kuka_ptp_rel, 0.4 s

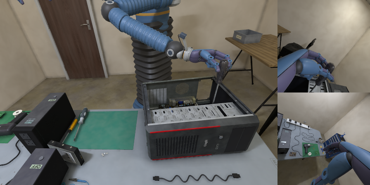R joints 106 19 -83 75 -110 84 -124, 871 12 629, 1 0 -100, 100 0 1, 116, tips 15 -27 139, 23 111 142, 6 111 142, -11 112 137. L joints 88 -9 112 108 -81 12 82, 489 885 335, 43 88 -21, 89 -45 -3, 30, tips 15 -19 145, 24 -63 142, 7 -63 142, -10 -36 58. Torso joints 472. Camera 1057 1096 598, -50 -67 -55, -76 64 -9

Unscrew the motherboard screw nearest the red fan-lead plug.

R: PTP_REL {A1 -0.61, A2 0.18, A3 -0.21, A4 0.46, A5 -0.40, A6 -0.39, A7 0.38}
L: PTP_REL {A1 10.72, A2 8.34, A3 15.94, A4 -6.83, A5 15.28, A6 21.16, A7 -20.71}
L: GRIP(14.0)
SET_torso({t1 9.7})
